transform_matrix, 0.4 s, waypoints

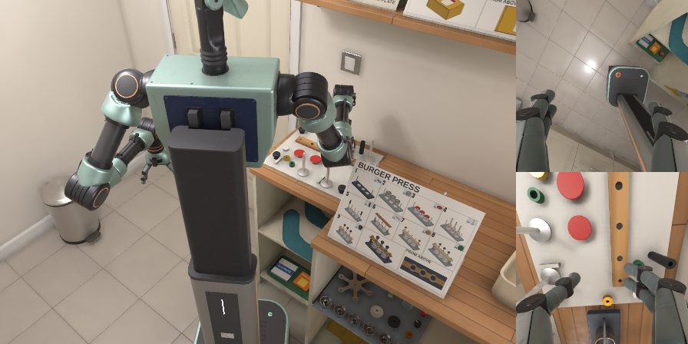R 510 -365 112, 0 0 -100, 85 -53 0, 61, tips 0 -40 146, 12 39 147, -12 39 147. L 215 283 127, 0 0 -100, 0 -100 0, 126, tips 0 75 145, 12 -74 147, -12 -74 147. Base. Camera -912 -243 1203, 74 11 -66, 12 -99 -3
right matrix: 0.525 0.851 0.002 0.510 0.851 -0.525 -0.003 -0.365 -0.002 0.003 -1.000 0.112; gripper: 0.061; thumb: 0.000 -0.040 0.146; index: 0.012 0.039 0.147; middle: -0.012 0.039 0.147
left matrix: 1.000 -0.001 0.002 0.215 -0.001 -1.000 0.000 0.283 0.002 0.000 -1.000 0.127; gripper: 0.126; thumb: 0.000 0.075 0.145; index: 0.012 -0.074 0.147; middle: -0.012 -0.074 0.147
base: 0.000 0.000 0.000

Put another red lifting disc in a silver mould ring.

right matrix: 0.525 0.851 0.003 0.544 0.851 -0.525 -0.004 -0.223 -0.002 0.005 -1.000 0.094; gripper: 0.062
left matrix: 1.000 -0.001 0.001 0.214 -0.001 -1.000 -0.001 0.283 0.001 0.001 -1.000 0.127
